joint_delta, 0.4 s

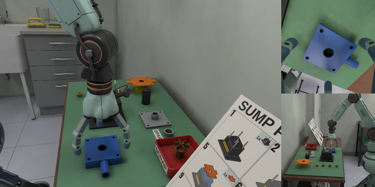R joints 22 19 119 8 33 62, 364 -157 69, 0 1 -100, -1 -100 -1, 127, tips 0 -71 147, 62 36 147, -62 36 147. Torso joints 235. Base. Camera 331 -611 435, 26 86 -45, 96 -26 6

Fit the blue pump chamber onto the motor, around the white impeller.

R499508501498489501499t500500500i500500500m500500500
